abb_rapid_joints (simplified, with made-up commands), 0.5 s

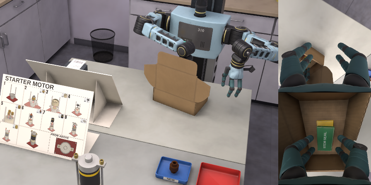R joints 107 3 -99 75 -72 86 79, 464 60 81, 0 0 -100, -99 14 0, 59, tips 19 -35 131, 19 40 131, -19 38 131, -19 -35 131. L joints 99 58 -78 92 101 -108 -111, 484 298 157, -2 -9 -100, 84 54 -6, 65, tips 19 41 131, 19 -41 131, -19 -41 131, -19 40 131. Torso joints 602. Base. Camera 2009 495 1124, -76 -33 -56, -42 91 3
T_ROB_R: MoveAbsJ [106.7,2.5,-99.5,75.2,-71.7,85.9,78.8], v10, fine, tool0;
T_ROB_R: g_MoveTo 59.1;
T_ROB_R: Set_thumb [18.6,-35.1,130.7];
T_ROB_R: Set_index [18.6,40.3,131.0];
T_ROB_R: Set_middle [-18.6,38.5,131.0];
T_ROB_R: Set_ring [-18.6,-35.3,131.2];
T_ROB_L: MoveAbsJ [99.5,58.5,-78.0,92.0,100.5,-107.6,-110.7], v10, fine, tool0;
T_ROB_L: g_MoveTo 65.2;
T_ROB_L: Set_thumb [18.6,40.6,130.7];
T_ROB_L: Set_index [18.6,-40.8,131.0];
T_ROB_L: Set_middle [-18.6,-40.8,131.1];
T_ROB_L: Set_ring [-18.6,40.1,131.0];
Set_torso [601.5];
Set_base [0.0,0.0,0.0];

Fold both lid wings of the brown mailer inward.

T_ROB_R: MoveAbsJ [114.0,21.2,-97.4,94.5,-67.6,89.7,80.0], v200, fine, tool0;
T_ROB_R: g_MoveTo 58.1;
T_ROB_R: Set_thumb [18.5,-37.0,130.7];
T_ROB_R: Set_index [18.6,37.3,131.0];
T_ROB_R: Set_middle [-18.6,37.0,130.9];
T_ROB_R: Set_ring [-18.6,-37.9,131.2];
T_ROB_L: MoveAbsJ [99.6,58.4,-77.9,91.8,100.6,-107.7,-110.7], v10, fine, tool0;
T_ROB_L: g_MoveTo 65.1;
T_ROB_L: Set_index [18.6,-40.5,131.0];
T_ROB_L: Set_middle [-18.6,-40.6,131.1];
T_ROB_L: Set_ring [-18.6,40.7,131.0];
Set_torso [600.6];
Set_base [0.1,0.1,0.0];
